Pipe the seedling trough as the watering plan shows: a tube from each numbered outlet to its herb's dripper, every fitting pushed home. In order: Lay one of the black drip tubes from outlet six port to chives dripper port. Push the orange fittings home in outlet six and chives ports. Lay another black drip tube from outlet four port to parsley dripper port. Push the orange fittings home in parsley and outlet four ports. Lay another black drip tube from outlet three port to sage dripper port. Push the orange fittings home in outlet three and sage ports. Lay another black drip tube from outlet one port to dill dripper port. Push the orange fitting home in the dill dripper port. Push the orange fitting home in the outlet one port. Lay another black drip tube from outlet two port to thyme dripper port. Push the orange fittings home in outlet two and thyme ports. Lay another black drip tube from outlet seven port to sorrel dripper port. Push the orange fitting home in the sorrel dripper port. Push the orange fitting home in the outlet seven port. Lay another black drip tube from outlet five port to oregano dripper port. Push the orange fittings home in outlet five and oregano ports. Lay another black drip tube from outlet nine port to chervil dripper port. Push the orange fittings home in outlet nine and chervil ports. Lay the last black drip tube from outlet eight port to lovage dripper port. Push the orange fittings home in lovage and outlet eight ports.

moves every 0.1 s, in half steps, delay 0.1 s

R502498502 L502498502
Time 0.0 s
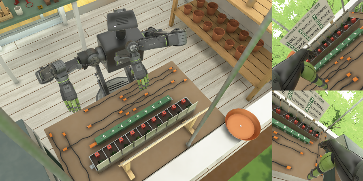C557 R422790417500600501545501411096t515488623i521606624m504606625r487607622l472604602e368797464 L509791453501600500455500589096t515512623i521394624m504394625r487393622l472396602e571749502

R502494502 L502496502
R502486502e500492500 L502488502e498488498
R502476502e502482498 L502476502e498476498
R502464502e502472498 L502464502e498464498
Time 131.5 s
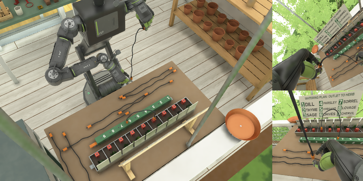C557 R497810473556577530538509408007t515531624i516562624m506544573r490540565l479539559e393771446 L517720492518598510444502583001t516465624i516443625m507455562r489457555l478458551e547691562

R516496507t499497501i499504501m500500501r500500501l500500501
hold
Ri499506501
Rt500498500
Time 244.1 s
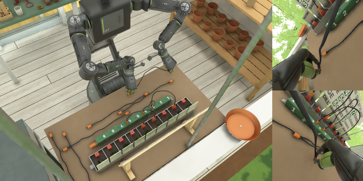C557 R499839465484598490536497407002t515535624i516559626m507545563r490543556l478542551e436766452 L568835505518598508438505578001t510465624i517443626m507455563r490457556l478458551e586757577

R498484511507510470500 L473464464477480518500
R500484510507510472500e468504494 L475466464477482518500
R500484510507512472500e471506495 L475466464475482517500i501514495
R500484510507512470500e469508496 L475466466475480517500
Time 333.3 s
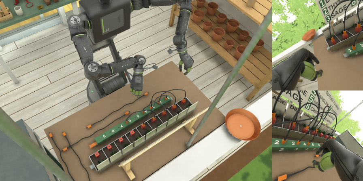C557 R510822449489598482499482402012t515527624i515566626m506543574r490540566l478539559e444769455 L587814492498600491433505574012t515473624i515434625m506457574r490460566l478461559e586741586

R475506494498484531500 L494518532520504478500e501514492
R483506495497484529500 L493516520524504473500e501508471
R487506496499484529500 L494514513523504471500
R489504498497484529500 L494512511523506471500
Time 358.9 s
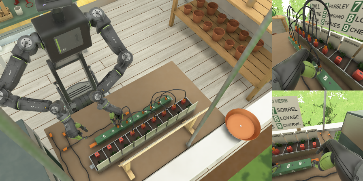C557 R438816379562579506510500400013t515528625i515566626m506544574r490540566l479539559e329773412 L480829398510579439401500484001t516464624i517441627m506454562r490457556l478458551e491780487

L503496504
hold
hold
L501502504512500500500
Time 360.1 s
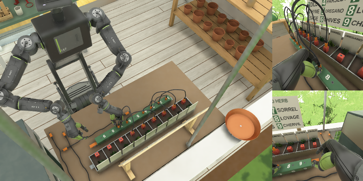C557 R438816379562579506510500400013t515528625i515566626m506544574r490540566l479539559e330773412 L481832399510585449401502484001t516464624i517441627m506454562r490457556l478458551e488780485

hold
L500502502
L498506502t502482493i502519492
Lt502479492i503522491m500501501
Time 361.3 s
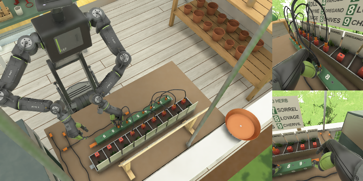C557 R438816379562579506510500400013t515528625i515566626m506544574r490540566l479539559e330773412 L481832399510585449401502483000t516464624i516442626m506455563r490457556l478458551e488780485

hold
hold
L500506502
L500510502
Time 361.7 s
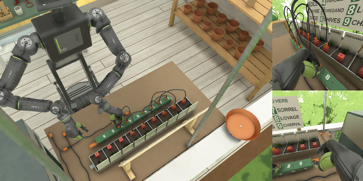C557 R438816379562579506510500400013t515528625i515566626m506544574r490540566l479539559e330773412 L481832399511585449401502483000t517463624i516442626m506455563r490457556l478458551e488780485

hold
L498508502
Lt501470486
hold
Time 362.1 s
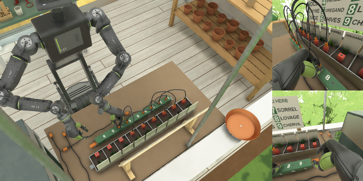C557 R438816379562579506510500400013t515528625i515566626m506544574r490540566l479539559e330773412 L481833399511585449401502483000t519463624i516442626m506455563r490457556l478458551e488781485

hold
hold
L496508503
L494510501t499471486
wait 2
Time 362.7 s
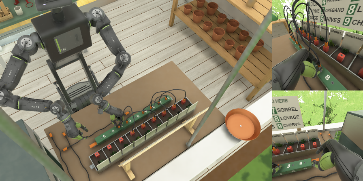C557 R438816379562579506510500400013t515528625i515566626m506544574r490540566l479539559e330773412 L481833399511585449401503483000t518463624i516441626m506455563r490457556l478458551e488781485

hold
hold
L496504503500500500500t499475489i505528488
L498500500t499489496i502512496
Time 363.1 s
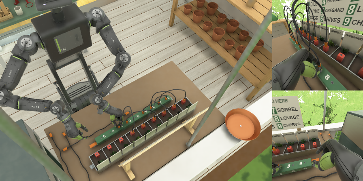C557 R438816379562579506510500400013t515528625i515566626m506544574r490540566l479539559e330773412 L481833399511585449401503483000t518463624i516441626m507455563r490457556l478458551e487781485

L500500500500500500500t500501500i500499500
Lt500503500i499498500
L500498502507500503500t500505500i499496500
L502494502516500507500t499509500i499493499m500500502r500501504l500501503
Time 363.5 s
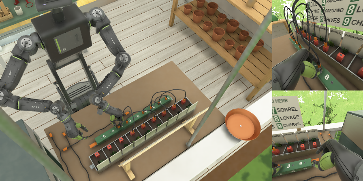C557 R438816379562579506510500400013t515528625i515566626m506544574r490540566l479539559e330773412 L481833398511586451401503483004t517466624i515438627m507455563r490457556l478458551e487781484

L502490502518500509500m500501507
L503490504516500507500t499505500i500497499m500500505r500502507l501502506
R501498504 L501494504509500504500t499501500m500500503l500501503
Lm500501504r500499503l500500503
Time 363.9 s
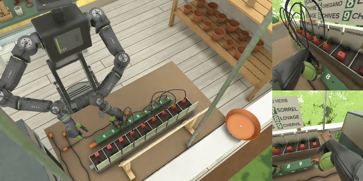C557 R438816379562579506510500400013t515528625i515566626m506544574r490540566l479539559e330773412 L481832399506592460401499483014t516473624i515432625m507456568r490459563l478460556e486779483

Li500501500r500500502l500500502
Lm500501504r500500502
Li500501500
L505498503499500506500m500499502l501500501
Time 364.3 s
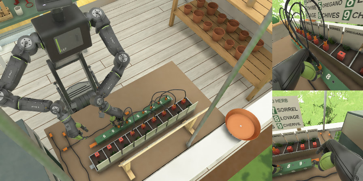C557 R438817379562579506510500400013t515528625i515566626m506544574r490540566l479539559e330773412 L481832399506592461401499483012t516473624i515433625m507457573r490459565l478460558e486779483

L509498504497500519500r500501501e520494511
L509496504496500521500
Ll500501501
L500496502499500504500
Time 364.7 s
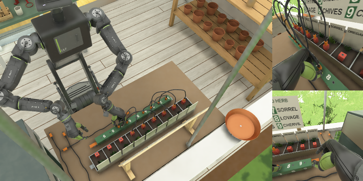C557 R438817379561579506510500400013t515528625i515566626m506544574r490540566l479539559e330773412 L482832399496591459402488483013t516473624i515433625m507457574r490460566l479460559e490778485

hold
hold
hold
hold
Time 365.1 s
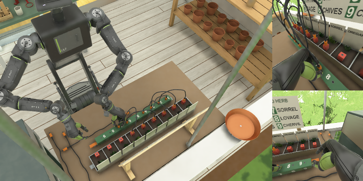C557 R438817379562579506510500400013t515528625i515566626m506544574r490540566l479539559e330773412 L482832399495591459402487483013t516473624i515433625m507457574r490460566l478461559e490778485

hold
L498498502501500496500
L496498501502500491500
L496496499
hold
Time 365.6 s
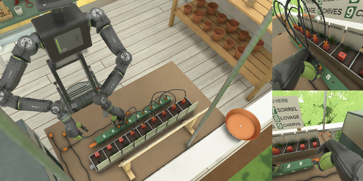C557 R438817379562579506510500400013t515528625i515566626m506544574r490540566l479539559e330773412 L481832398498592460402491483013t516473624i515433625m507457574r490460566l478461559e488778484

hold
L501498504
hold
hold
hold
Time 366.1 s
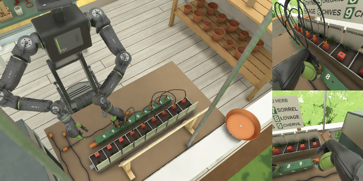C557 R438817379562579506510500400013t515528625i515566626m506544574r490540566l479539559e330773412 L481832398499592460402491483013t516473624i515433625m507457574r490460566l478461559e488778484

L499500504
hold
L501498504
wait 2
L503496504498500502500t499496500i500505500
L505496503499500504500
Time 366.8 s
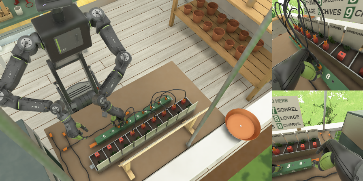C557 R438817379562579506510500400013t515528625i515566626m506544574r490540566l479539559e330773412 L481832399499592460402491483013t516473624i515433625m507457574r490460566l478461559e488778484

L505496503499500504500i501505500
Lt500497500i501505500
Lt500497500i500505500
Lt500497500i500505500
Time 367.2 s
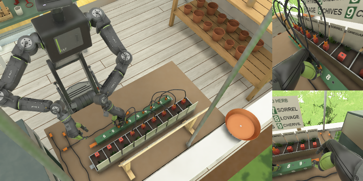C557 R438817379562579506510500400013t515528625i515566626m506544574r490540566l479539559e330773412 L482832399496591459402489483005t515468624i516440626m507456574r490460566l478461559e489778485

Lt500496500i500501500
Lt502487496i503515494m500500499r500500499l500500499
L499500504t504473488i506529485m500500497r500500497l501500497
L501502504t505462479i508539476
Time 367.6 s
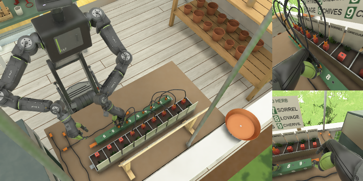C557 R438817379562579506510500400013t515528625i515566626m506544574r490540566l479539559e330773412 L482832399496591459402489483001t515466624i516442625m507456573r490460566l478461559e489778485

L500504502i508537477m500500497r500500497l501499497
L498506502500502498500i508537477m500500497r500500497l501499497
L494508501502502489500m500500497r500500497
L490510500505500481500t505464481m500500497r500500497l500500498
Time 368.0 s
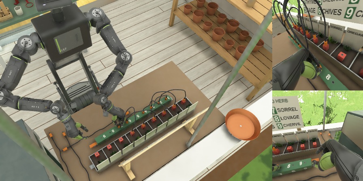C557 R438816379562579506510500400013t515528625i515566626m506544574r490540566l479539559e330773412 L482832399498591459402490484000t515464623i516443625m507456569r490460561l479460555e489778485

L492510499505500485500
L496510501503500493500m500500497r500499497l500500498
hold
Lm500500497l500499498
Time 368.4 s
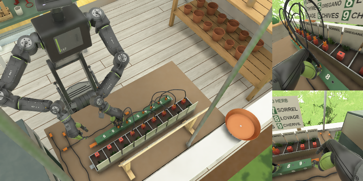C557 R438817379562579506510500400013t515528625i515566626m506544574r490540566l479539559e330773412 L481832398507592461401500484000t515464623i516443625m507456566r490459558l479460552e485778482

Lm500500497r499499499
L499514504
L497526505
L497532505m500499499r500499499l500499499
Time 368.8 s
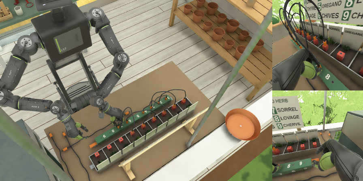C557 R438816379562579506510500400013t515528625i515566626m506544574r490540566l479539559e330773412 L481833398507591460401500483000t515464623i516443625m507456563r490459557l478459551e485779482

L497530505
hold
hold
L496512503502500500500t502479491i504523490
L498504500500500500500t500498499i500502499
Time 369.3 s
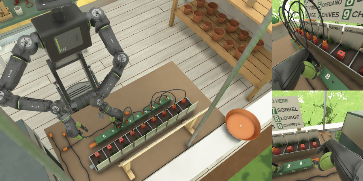C557 R438816379562579506510500400013t515528625i515566626m506544574r490540566l479539559e330773412 L481834398507591460401501483000t516464623i516443625m507455562r490458556l478458551e484779482

L498502500500500500500t500502500i500498500
Lt501504500i500497500
Lt501507501i500494500m500500502r500501502l500501501
L499498506t500507501i499494500m500501505r500501504l500501503
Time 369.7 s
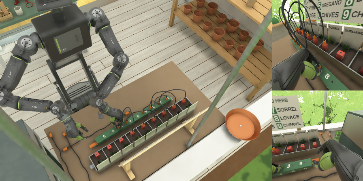C557 R438817379561579506510500400013t515528625i515566626m506544574r490540566l479539559e330773412 L481834398508591460401501483005t516467623i516439626m507455562r490458556l478458551e484779482

L497492515t499504501m499501508l501502506
R494498501 L496484525i499498500m499501504r500501506l500501504
R459500489498500502500 L490468534500502500500m500500502r500501505e526486511
R425504477497498507500 L484454537500508498500i500501500m500500502r500500504l500500502e533478514
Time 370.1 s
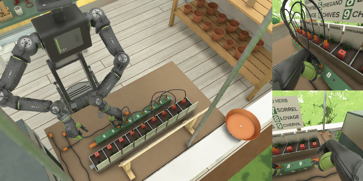C557 R438817379562579506510500400013t515528625i515566626m506544574r490540566l479539559e330773412 L480833400508591460401501483013t515472624i515433626m506456569r490459561l478460556e486779483

R418504476496496511500 L479450542499518496500r500500502e541478523
R432504482496496513500 L484454548501528496500r500500502
R453504490496498511500 L503472552501534496500m500500502l501500502
R468504494498498509500 L522490553501536496500m500500502
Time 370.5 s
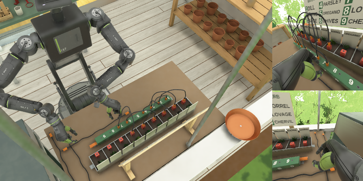C557 R421818374556583505512498401013t515528625i515566626m506544574r490540566l479539559e318768416 L476823409505591459400504496012t515472624i515434626m506457571r490460565l478460557e496775489

R473504497497498507500 L530498553503538493500m500500502
R473504495497500505500 L528498554503538493500m500500502l500501501
R473508495497500505500 L527502550501536494500m500500502e551482570
R475508494498498509500 L528504542503534493500e542478561
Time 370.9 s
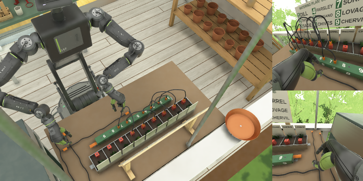C557 R414820372551586504513497401013t515528625i515566626m506544574r490540566l479539559e313766418 L482823422497592460404509528012t515472624i515434626m506457573r490460566l479461559e512771507

R483506497493496520500 L521504525512526490500e521478529
R494502499489494528500 L510502508521518484500
R498502500488492535500 L504502501527514479500
R498502498488490535500 L504502501526514477500
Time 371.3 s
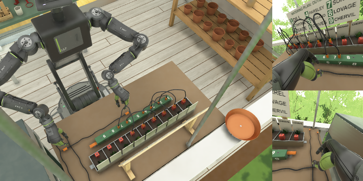C557 R410822371536593500518494402013t515528625i515566626m506544574r490540566l479539559e316765416 L486824426500596471412514546012t515472624i515434626m506457574r490460566l478461560e514766508

R496504501488490535500e531492482 L504502501527514479500
R496504503486492535500 L504502501527512479500
R498502502486492535500 L504502499525512479500
R498506502488492535500 L504504499525514479500e479482465
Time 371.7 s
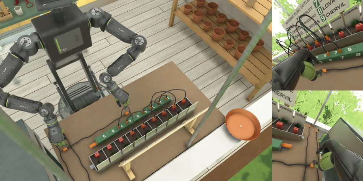C557 R409823370514599494526490404013t515528625i515566626m506544574r490540566l479539559e321764413 L487825427513598488419517556012t515472624i515434626m506457574r490460566l478461560e511764503

R500506500488492535500 L504504499527514479500
R500506500486492535500 L504504499527512479500
R498508502486492535500 L506506499524512477500
R498508502488492533500 L504506499525514479500
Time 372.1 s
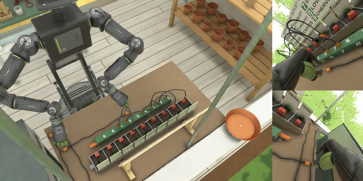C557 R407825369485597483536489407013t515528625i515566626m506544574r490540566l479539559e331765410 L489826427531595508429518569012t515472624i515434626m506457574r490460566l478461560e506760494

R498508500488492533500 L504506499525514479500
R498508500486492535500 L504508499525514479500
R498510502486492535500e543500490 L504508499527514479500e472492469
R498510502488492535500 L504506499526512477500
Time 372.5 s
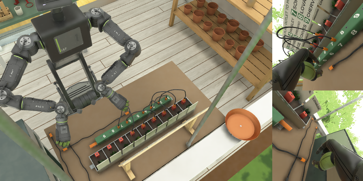C557 R406827368465590474543490410013t515528625i515566626m506544574r490540566l479539559e337766408 L490828426545587519439515578012t515472624i515434626m506457574r490460566l478461560e502760490

R496508501488492535500 L504506499524512477500
R496510501488492535500 L504508501525514479500
R498512502488492535500 L502510502525514479500
R501514504488492533500 L502514502523512482500
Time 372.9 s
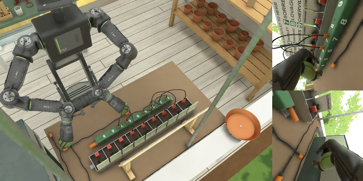C557 R404829367445575463550495414013t515528625i515566626m506544574r490540566l479539559e345766407 L492829426562573530449508585012t515472624i515434626m506457574r490460566l478461560e496759484

R498530502490494522500 L504530501516508487500
R496542501496496511500 L505542503509506492500
R496530501 L503530504
hold
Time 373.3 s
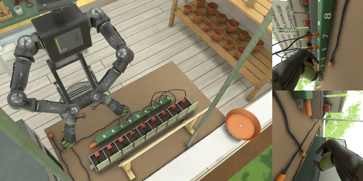C557 R403837367435562456555499417013t515528625i515566626m506544574r490540566l479539559e352771407 L493836426571561535455502589012t515472624i515434626m506457574r490460566l478461560e490765481

hold
hold
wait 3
R500496502
R500496502498500500500
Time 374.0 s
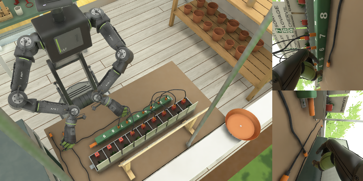C557 R403837367435562456555499417013t515528625i515566626m506544574r490540566l479539559e352771407 L493837426571561534455502590012t515472624i515434626m506457574r490460566l478461560e490765481

hold
hold
R505516505500498500500e513504502 L496516501500490500500
R509534506500496500500e519514505 L494532501500482500500
